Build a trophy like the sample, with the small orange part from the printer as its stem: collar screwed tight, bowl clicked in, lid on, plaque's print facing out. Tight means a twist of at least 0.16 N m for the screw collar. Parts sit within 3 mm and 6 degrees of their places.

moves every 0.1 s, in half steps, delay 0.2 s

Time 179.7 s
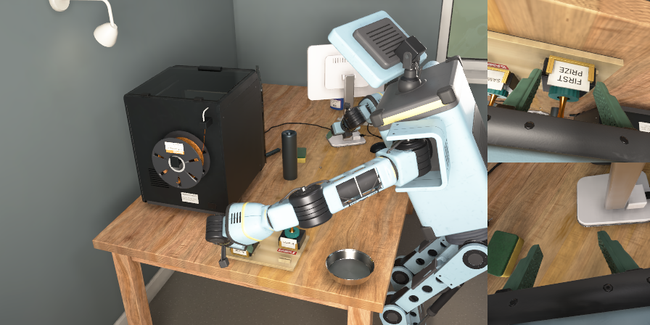C528 R589743773478567571596500529076e669693770 L483758597525577559408500540072e534684540

L491424476516500492500
L491408476523502490500
L491406476527502488500
L492410477527500488500
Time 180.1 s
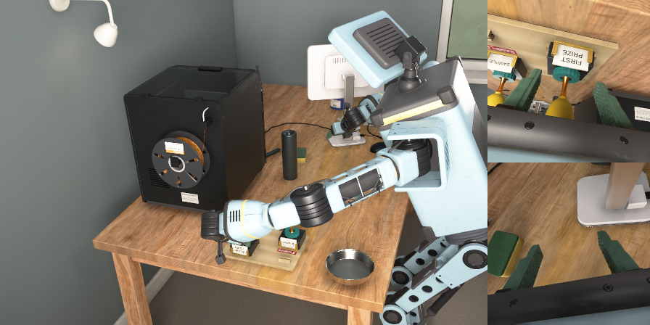C528 R589743773478567571596500529076e669693770 L481747593528571565408500540072e535681538

L495430484522500491500
L497456490514502495500
L498480496507502498500
hold
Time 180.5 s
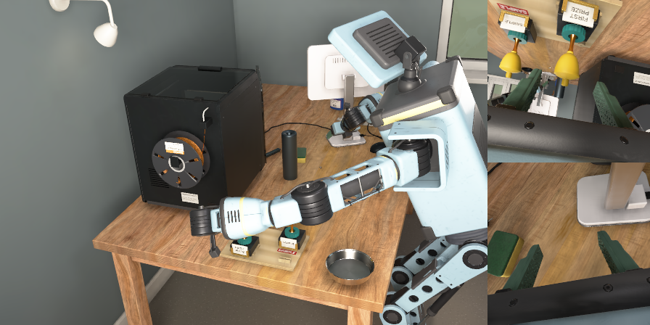C528 R589743773478567571596500529076e669693770 L479728588533556576408500540072e535679537

L500500500
hold
hold
hold
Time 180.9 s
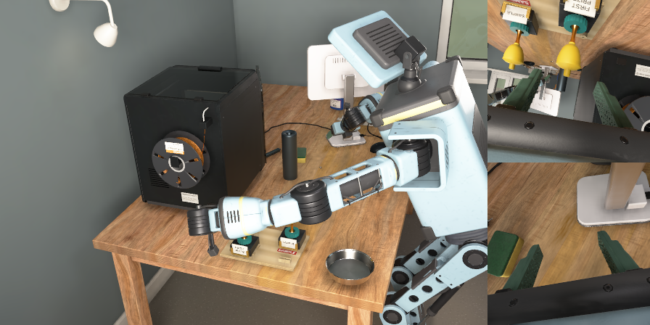C528 R589743773478567571596500529076e669693770 L478725588534553578409500541072e534679538

hold
hold
hold
hold
